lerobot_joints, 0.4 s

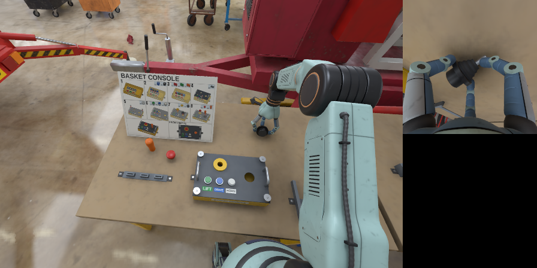R joints 4 53 72 1 59 65, 572 -33 30, -17 2 -99, 34 -94 -8, 54, tips 0 -38 146, 25 14 144, -32 21 146. Torso joints 310. Base. Camera 41 217 701, 57 5 -82, 10 -100 0
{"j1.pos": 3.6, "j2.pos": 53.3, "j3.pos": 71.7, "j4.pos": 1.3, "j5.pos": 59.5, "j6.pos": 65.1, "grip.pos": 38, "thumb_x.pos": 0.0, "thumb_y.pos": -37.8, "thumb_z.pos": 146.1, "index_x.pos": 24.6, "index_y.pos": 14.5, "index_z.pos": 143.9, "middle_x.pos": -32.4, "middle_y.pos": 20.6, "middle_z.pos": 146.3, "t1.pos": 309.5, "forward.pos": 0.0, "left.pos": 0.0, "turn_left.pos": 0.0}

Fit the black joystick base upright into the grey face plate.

{"j1.pos": 3.6, "j2.pos": 52.2, "j3.pos": 71.4, "j4.pos": 1.3, "j5.pos": 61.1, "j6.pos": 65.1, "grip.pos": 33, "thumb_x.pos": 0.0, "thumb_y.pos": -34.2, "thumb_z.pos": 145.5, "index_x.pos": 29.2, "index_y.pos": 17.2, "index_z.pos": 144.9, "middle_x.pos": -29.7, "middle_y.pos": 14.9, "middle_z.pos": 145.4, "t1.pos": 309.5, "forward.pos": -0.1, "left.pos": 0.0, "turn_left.pos": 0.0}
